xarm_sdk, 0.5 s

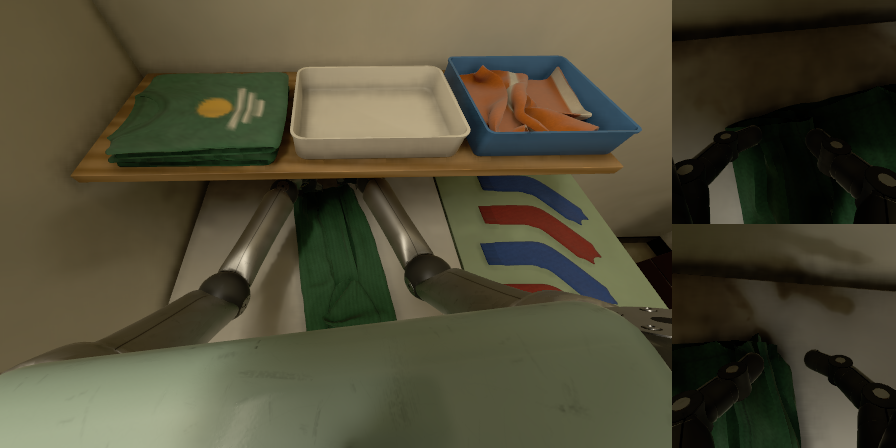R 712 -135 809, 45 -2 -89, 6 -100 5, 31, tips 0 -25 144, 23 103 129, 0 24 146, -23 98 133. L 697 38 805, 46 -4 -89, -23 -97 -7, 34, tips 0 26 145, 23 -99 132, 0 -25 146, -23 -103 129. Base. Head -6 59. Camera 123 -8 1486, 51 -6 -86, -11 -99 0
right.set_servo_cartesian([712.5, -135.0, 808.6, 176.7, -26.7, 4.9])
right.set_gripper_position(210)
right.move_thumb(0.0, -25.1, 144.4)
right.move_index(23.0, 103.2, 128.7)
right.move_middle(0.0, 23.7, 146.2)
right.move_ring(-23.0, 98.2, 133.0)
left.set_servo_cartesian([696.9, 37.6, 805.4, -175.5, -27.2, -15.3])
left.set_gripper_position(227)
left.move_thumb(0.0, 26.4, 145.1)
left.move_index(23.0, -98.9, 132.4)
left.move_middle(0.0, -25.0, 146.3)
left.move_ring(-23.0, -102.7, 129.1)
base.move(0.0, 0.0, 0.0)
head.move(-6.3, 58.8)

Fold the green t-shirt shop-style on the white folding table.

right.set_servo_cartesian([709.6, -142.6, 816.3, 176.9, -26.0, 6.2])
right.set_gripper_position(229)
right.move_thumb(0.0, -26.6, 144.7)
right.move_index(23.0, 103.1, 129.0)
right.move_middle(0.0, 25.1, 146.5)
right.move_ring(-23.0, 102.9, 128.2)
left.set_servo_cartesian([696.4, 22.8, 809.9, -175.6, -27.1, -17.5])
left.set_gripper_position(230)
left.move_thumb(0.0, 26.6, 145.0)
left.move_index(23.0, -102.7, 128.6)
left.move_middle(0.0, -24.8, 146.5)
left.move_ring(-23.0, -102.4, 129.5)
base.move(0.1, -0.1, 0.0)
